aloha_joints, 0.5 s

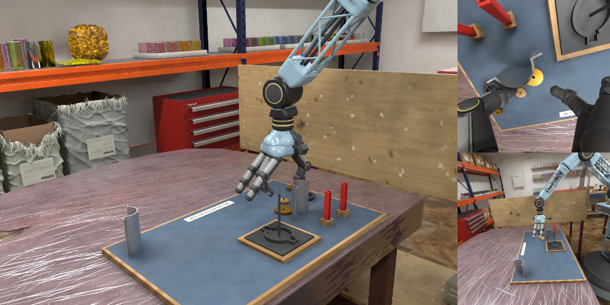R joints -10 47 -8 92 7 42 -67, 788 53 92, 0 -1 -100, 40 91 -1, 63, tips 0 -44 170, 30 125 157, 0 42 172, -30 124 157. Torso joints 509. Base. Camera 200 962 523, 63 -72 -29, -76 -65 -3
[-0.172, 0.813, -0.138, 1.601, 0.131, 0.740, -1.174, 0.42, 0.000, -0.044, 0.170, 0.030, 0.125, 0.157, 0.000, 0.042, 0.172, -0.030, 0.124, 0.157, 0.509, 0.000, 0.000, 0.000]

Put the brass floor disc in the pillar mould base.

[-0.168, 0.841, -0.131, 1.602, 0.132, 0.708, -1.174, 0.42, 0.000, -0.045, 0.170, 0.030, 0.124, 0.157, 0.000, 0.043, 0.172, -0.030, 0.125, 0.157, 0.509, 0.000, 0.000, 0.000]
